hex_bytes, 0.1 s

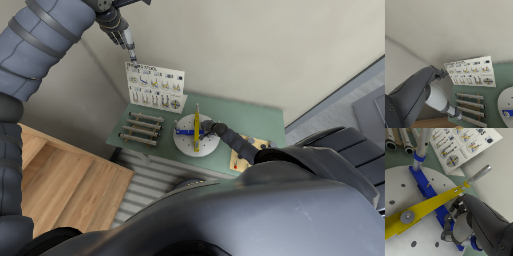R 84 769 379, 0 100 0, -45 0 90, 18, tips 16 24 107, 17 70 108, 6 43 71, -10 41 61, -22 40 55. L -211 280 447, 0 100 0, 34 0 -94, 96, tips 15 12 123, 21 -106 124, 4 -106 125, -13 -107 122, -28 -104 102. Base. Head -20 62. Camera 819, 0 88 47, 100 0 0

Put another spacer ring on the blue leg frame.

8197E07138277F3847CFF800800800800800800800800800800800800800800800800800800800800800000800800800800800800800800800800800800800800800800800800800800
